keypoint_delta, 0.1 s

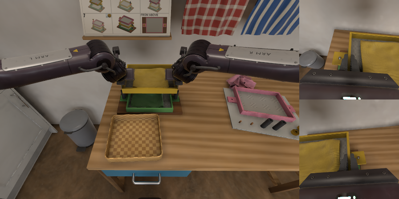R 123 403 527, 1 67 74, 100 0 -1, 8. L -121 403 529, 0 68 74, 100 0 -1, 8. Base. Head 0 47. Camera 594, 0 73 68, 100 0 0

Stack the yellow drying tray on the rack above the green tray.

R500502500508500501492500501 L500502500492500501508500500 B500500500
